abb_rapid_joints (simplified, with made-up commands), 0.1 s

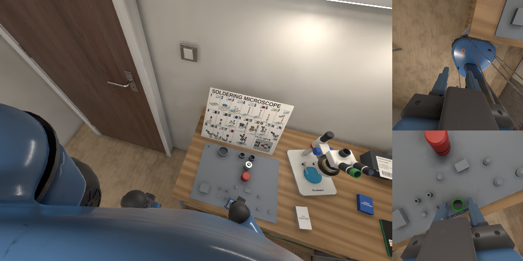R joints -40 -26 102 -17 -65 59, 285 -122 30, 33 -8 -94, -23 -97 0, 47. L joints 9 -52 136 0 -80 -9, 138 223 148, 5 0 -100, 0 -100 0, 42. Torso joints 831. Base. Camera 95 20 941, 49 15 -86, 30 -95 0
T_ROB_R: MoveAbsJ [-40.0,-26.3,102.2,-17.4,-64.7,59.5], v10, fine, tool0;
T_ROB_R: g_MoveTo 46.8;
T_ROB_L: MoveAbsJ [9.0,-52.4,135.7,0.4,-80.4,-9.3], v10, fine, tool0;
T_ROB_L: g_MoveTo 42.1;
Set_torso [831.1];
Set_base [0.0,0.0,0.0];

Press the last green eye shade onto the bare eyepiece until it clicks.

T_ROB_R: MoveAbsJ [-39.9,-26.1,101.2,-17.5,-63.8,59.6], v50, fine, tool0;
T_ROB_L: MoveAbsJ [8.9,-52.4,135.7,0.4,-80.4,-9.2], v10, fine, tool0;
